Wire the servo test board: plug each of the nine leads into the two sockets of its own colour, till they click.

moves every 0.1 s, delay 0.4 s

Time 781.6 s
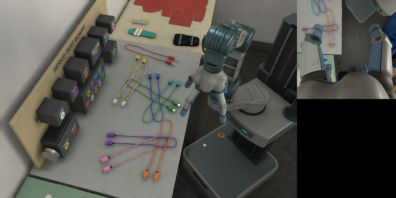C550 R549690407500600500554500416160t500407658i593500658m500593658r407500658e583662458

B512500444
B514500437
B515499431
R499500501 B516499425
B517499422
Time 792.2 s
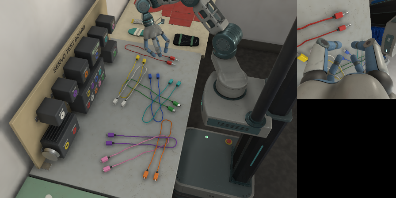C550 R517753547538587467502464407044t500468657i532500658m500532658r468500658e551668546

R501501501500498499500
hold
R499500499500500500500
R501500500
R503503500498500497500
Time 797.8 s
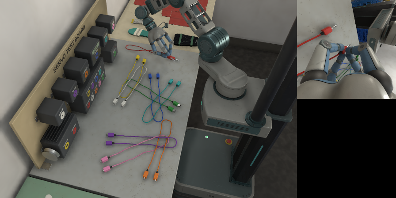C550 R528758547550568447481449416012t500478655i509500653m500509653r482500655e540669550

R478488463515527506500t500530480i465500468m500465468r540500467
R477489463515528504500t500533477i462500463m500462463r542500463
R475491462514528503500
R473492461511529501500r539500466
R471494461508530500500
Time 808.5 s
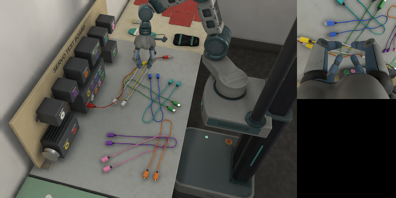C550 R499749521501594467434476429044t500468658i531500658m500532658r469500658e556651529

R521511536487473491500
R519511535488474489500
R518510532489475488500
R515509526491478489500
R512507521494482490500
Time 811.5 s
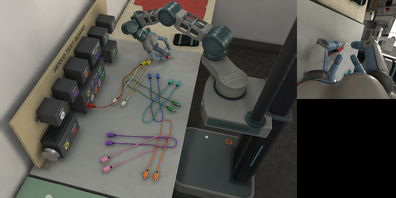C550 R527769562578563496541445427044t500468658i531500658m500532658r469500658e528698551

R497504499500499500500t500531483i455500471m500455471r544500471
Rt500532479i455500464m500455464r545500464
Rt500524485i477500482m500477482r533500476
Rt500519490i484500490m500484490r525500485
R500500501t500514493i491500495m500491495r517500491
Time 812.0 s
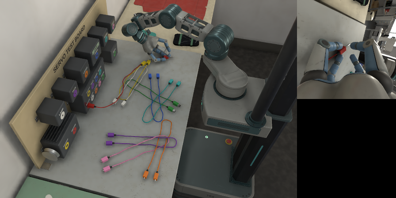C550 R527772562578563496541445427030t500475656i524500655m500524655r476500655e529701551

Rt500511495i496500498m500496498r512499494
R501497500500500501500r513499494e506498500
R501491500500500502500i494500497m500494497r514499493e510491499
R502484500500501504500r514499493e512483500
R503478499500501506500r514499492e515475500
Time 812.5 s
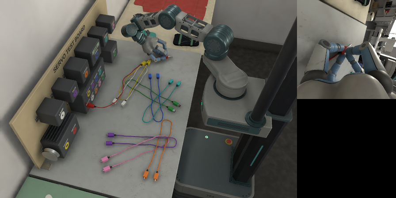C550 R526772562578563497542445427013t500478654i509500649m500509649r483500652e528702551

R504476499500500507500r514499492e518474499
R504477500500500506500t500514493i491500494m500491494r517499490e518477498
R502483500500500504500t500518491i486500491m500486491r522499487e513484498
R501492500t500517491i487500491r521498487
Rt500512494i494500496m500494496r514498493
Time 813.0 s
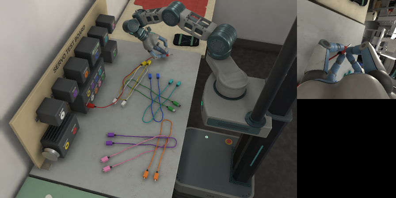C550 R527765562573568497545449427014t500477654i510500650m500510650r482500653e535693551

Rr513498493
R500500500r514498493
R498495496500503500500r514498493
R494487490500507500500r514498493
R490477483500512500500r514498492
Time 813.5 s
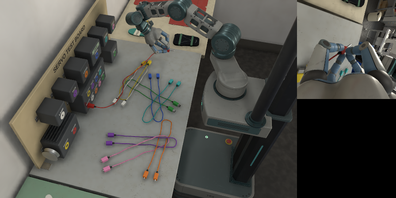C550 R528760562569572498548451427013t500478654i509500649m500510649r482500653e539689550

R487468475500516501500r514497492
R486466470500519502500r514497492
R485470468501521503500t500514493i491500495m500491495r517497491
R484474468502522504500t500518490i485500490m500485490r523497486
R484480467503522506500t500516491i488500492m500488492r520497488
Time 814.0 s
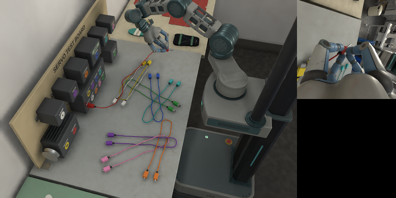C550 R525753557569572489538451421014t500478654i510500649m500510649r482500653e538677547

R484486464505523508500t501518490i486500490m500486490r523497486
R484490462506524509500t501522488i481500486m500481486r527497482
R482491458508526509500t501525485i477500482m500477482r532497477e509479453
R480491454510528509500t501528481i473500477m500473477r536497472
R479491453510530508500t501530479i471500474m500471474r538497469
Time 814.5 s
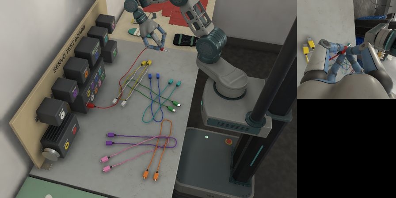C550 R516739539553578467508456410013t500478654i509500649m500510649r482500653e537656529

R477493452510531507500r537497469
R475494452509531505500t501529481r537497470
R475495452508531503500i472500475r537497470
R474496452507531501500r537497470
R473496452506532501500r537497470
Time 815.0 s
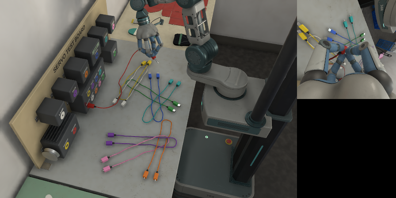C550 R506735518524590462472469409011t500478654i508500649m500509649r484500653e543647509

R473497451504532500500r537497470
R473498452502533500500r537496470
R472500453500533500500r537496470
R472501454499533501500t501529480r537496470
R474502455497532503500t501529480r536496470
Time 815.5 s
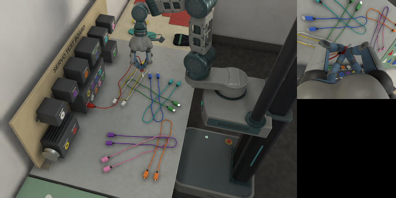C550 R489733489498596471423480439011t500478654i508500649m500509649r484500653e551643482

R475504455495532505500t501529480r536496470
R476506457494532506500t501529480r536496470
R477508457494531508500r536496471
R478510458493530511500r536496471
R480512460494529513500t501529481r536496471
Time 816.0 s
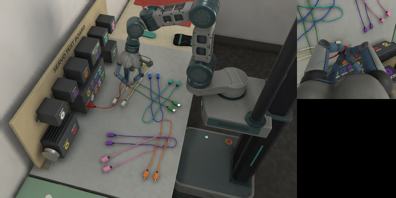C550 R474733465480595476403478494011t500478654i508500649m500509649r484500653e551643468

R481513462495529515500t501529481r536496471
R482514461496528517500t501529480r536496471
R484515460498528519500t501529480r536496471
R484516461500527519500t501529480r536495471
R483516462502525517500t501529480r536495471
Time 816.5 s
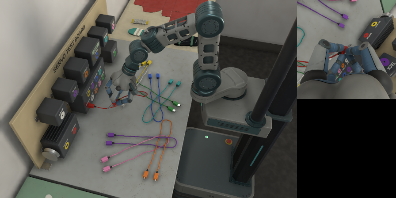C550 R462738445456588483417466544011t500478654i508500649m500509649r484500652e553643457

R481518468502522515500t501529480r536495471
R478522479502517511500t501529480r535495471
R475525491502510506500t501529480r535495472
R473527502501505502500t501529480r535495472
R474526508t501529480r535495472
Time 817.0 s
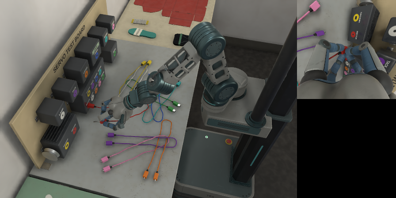C550 R452745425429569510461449576011t500478654i508500649m500509649r484500652e547649432

R476522509500501499500t501529480r535495472
R479517508500500499500t501529480r535495472
R483510506t501530480r535495472
R488505505t501527483i475500479m500475479r532494477
R494502502t501522487i481500485m500481485r525494483
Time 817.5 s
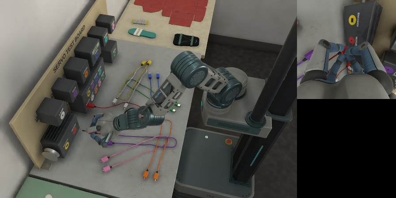C550 R438759421425562524480444581011t500478654i508500649m500509649r484500652e530667418

Rt501518490i488500491m500487491r518493489
Rt501514493i495500497m500494497r510493495
Rt501514493i495500497m500495497r509493495
Rt501514493r510493495
Rt501513493r512493494
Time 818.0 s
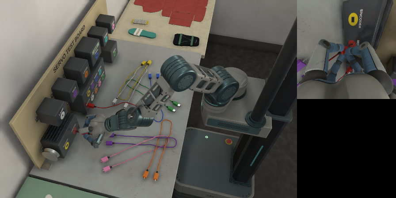C550 R431763423425562524480444581012t500478654i508500649m500509649r483500653e525670419

R500499501t501512494r514493493
R500499502t501512494r515493493
Rt501511495r515493493
Rt501511495r515493492
Rt501511495r516493492
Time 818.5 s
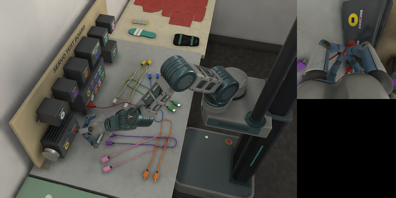C550 R431763423425562524480444581011t500480653i510500649m500510650r479500654e525670419

Rt501511495r516493492
R499500499500499501500t501511495r516493492
R498499497501498502500t501511495r516494492
R497499498501499502500t501511495r516494492
R496499499t501511495r516494492
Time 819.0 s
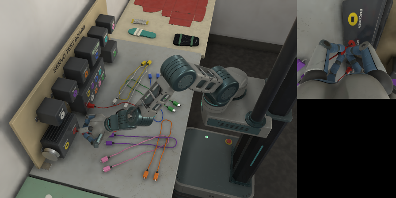C550 R431762424425562524480444581011t500480653i510500649m500510650r479500654e525670420

R495499501t501511494r516494491
R493499503t501510494r517494491
R494500502t501510495r517494491
Rt501510495r517494491
R500500499500499500500t501510495r517494491
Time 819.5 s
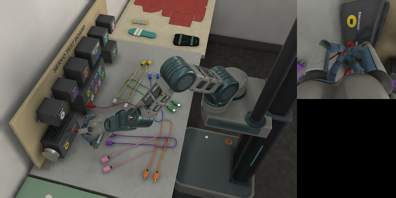C550 R430762423424560523480443580011t500480654i510500649m500510650r479500654e525671419

Rt501510495r517494491
Rt501510495r517494491
R499500500t501510495r517494491
R498500500t501510495r517494491
R497500501t501510495r517494491
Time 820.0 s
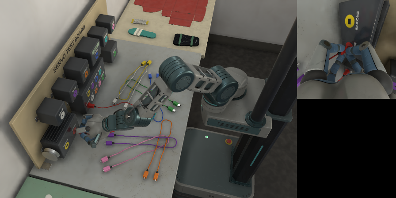C550 R428762424424560523479443580011t500480654i510500649m500510650r479500654e524671420

R496500501t501512494i490500494m500490494r521494488
R495500501t501516492i485500490m500485490r527495484
R495500502t501519489i481500485m500480485r531495479
R494499502t501522486i477500481m500476481r535495474
R493500502t501525483i473500477m500473477r539496469
R495500501t501527482i472500475m500471474r541496466
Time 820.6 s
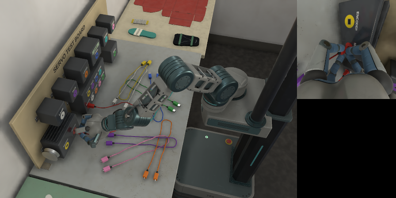C550 R427762424424560523479443580011t500480654i509500649m500510650r480500654e523672420

R495499501t501526482r541496466
R494499502t501525483r541496466
R493499502t501525483r541496466
R492499502500500502500t501525484r541496466
R492499503t501525484r541496466
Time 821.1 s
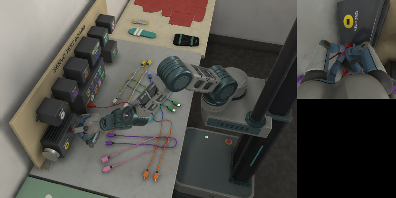C550 R426762424424561523479443580009t500481653i508500648m500509649r480500653e522672421

R491499503500500503500t501525484r541496466
R490499503501500505500t501525484r541496466
R490500503501500505500t501525484r541496466
R492500502500500505500t501525484r542497466
R492499502t501525484r542497465
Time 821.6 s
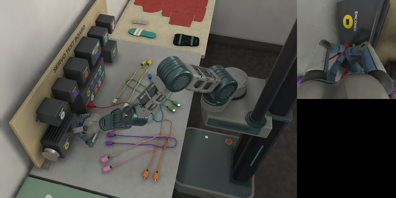C550 R425762424424560523479443579009t500481653i508500648m500509649r480500653e522673421

R491499502t501525484r542497465
R491499503t501525484r542497465
R491499502t501525484r542497465
R489499503t501525484r542497465
R488499503t500526483r542500466
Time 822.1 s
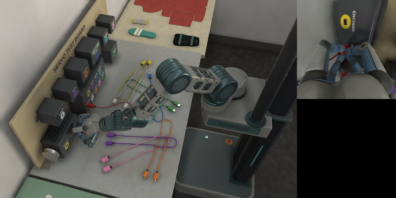C550 R423762425421556523482441579009t500481653i508500648m500509649r480500653e521675420

hold
R488499503
hold
R488499503500501503500
hold
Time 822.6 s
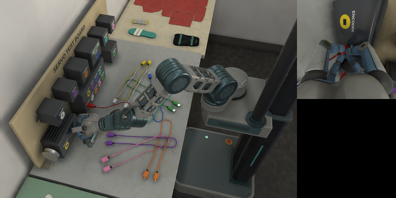C550 R423762425421557523481441579009t500481653i508500648m500509649r480500653e520675421

hold
R494499502500500501500
R499500501500500500500t500520488i478500482m500477482r534500476
R500500500500500501500t500507497i492500495m500492495r513500494
R500500501501500503500t500499500i501500500m500501500r499500500
R500500500501500504500t500497500i503500500m500503500r497500500
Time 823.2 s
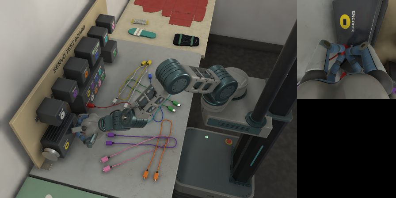C550 R423762425421557524481441579009t500481653i508500648m500509649r480500653e520675420

R501501500501500504500t500496500i504500500m500504500r496500500
R502502499502500505500t500490502i514500504m500514504r490500501
R504501499502500505500t500486504i518500506m500517506r487500503
R506500498501500504500i517500506m500516506r491500503
R509499499t500496502i510500505m500509504
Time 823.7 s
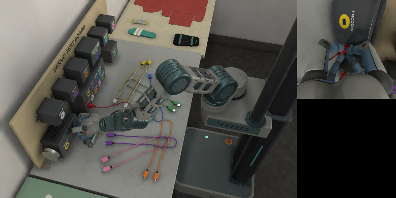C550 R423762425419554524483440578016t500478653i511500649m500512650r477500654e521675420

R515497497t500506499i495500500m500494499r509500498
R521492495499500498500t500504501i502500502m500502502r503500501
R527485494499500495500t500509497i488500495m500488496r514500495
R531480497498498494500t500518492i475500487m500476488r527500487
R531482513498490492500t500499500i505500501m500505501r497500501
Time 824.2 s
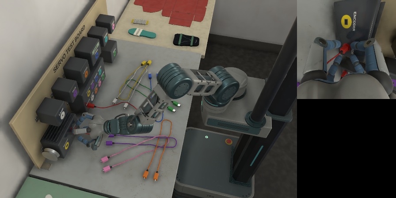C550 R427761424416549525487437577044t500466657i529500656m500529656r467500657e523676416

R528488532499480489500i513500505
R523494548499474488500t500489505m500518507
R519498551499471490500
R516500551499470492500e497481587
R515499552500469494500
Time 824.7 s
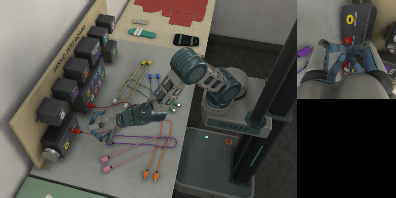C550 R443754427420559512468442575031t500473656i523500654m500523654r477500654e534657428

R514498552500467497500
R512499554499467499500
R510502556497467502500
R508505556495468504500
R506509556493469505500
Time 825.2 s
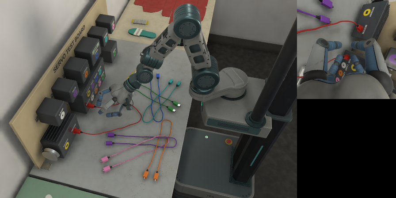C550 R452754450432569477431448550043t500469657i531500657m500531657r469500657e534648463

R504511554492471506500
R502511547492476505500
R502511539492480504500
R502509528494485503500
R501506520496490502500
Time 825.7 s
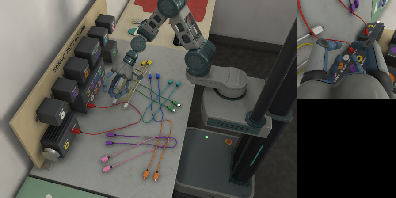C550 R457756477452563439417446508043t500469657i531500657m500531657r469500657e524656508

R500503509498495501500
hold
hold
hold
R501504490
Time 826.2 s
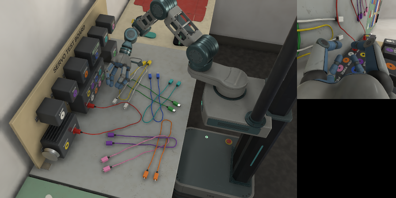C550 R459761493470554421420441490043t500469657i531500657m500531657r469500657e518677534

R503509480500501500500
R503512474
R503513475500502501500
R502513481
R501512488
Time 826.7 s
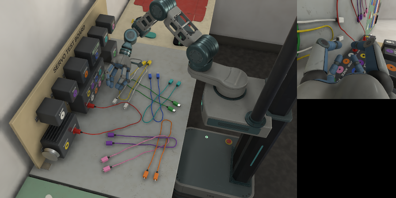C550 R459762490470553421420440490043t500469657i531500657m500531657r469500657e517677533

R500512493
R500511495
R500507498
R500503500t500505500i495500500m500496500r504500500
R500502501
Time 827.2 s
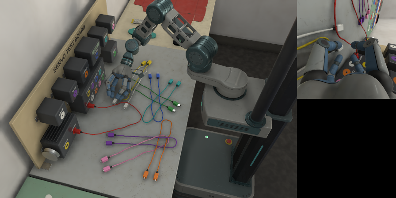C550 R460769480468553422421440492043t500469657i531500657m500531657r469500657e514678528

R500504502t500510500i490500500m500490500r510500500
Rt500512500i488500500m500489500r511500500
Ri489500500m500489500r511500500
Rt500511494i484500492m500484492r517500492
Rt500527484i465500476m500465477r539500475
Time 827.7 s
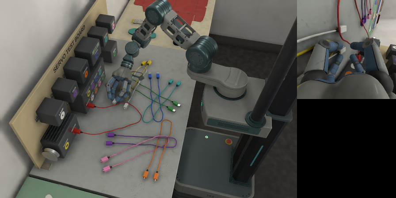C550 R460772480468553422420440492033t500475657i526500657m500527657r474500657e512681528

Rt500535476i458500464m500458465r550500460
R500499500i464500469m500464470r549500460
R500494500t500533477m500465469r550500458
R501487500t500531479i466500471m500466471r549500460
R502481503t500530479i467500471r548500461
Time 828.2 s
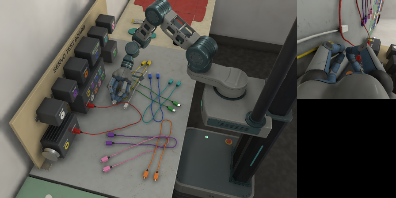C550 R460772480468553422421440492008t500482657i508500652m500509652r479500658e512681529

R502476506t500530480i468500473m500468473r548500463
R502476507t500529481m500468474r547500464
R503480505i469500474m500469474
R502488503t500528482i469500475m500469475r546500465
hold
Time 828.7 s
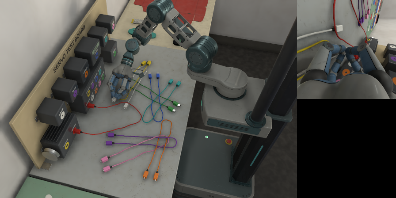C550 R460765481467553422421440492006t500484656i508500652m500509652r478500658e515675528

hold
Ri470500475m500470476r545500466
hold
Rt500527483i471500476r545500467
Rm500471477
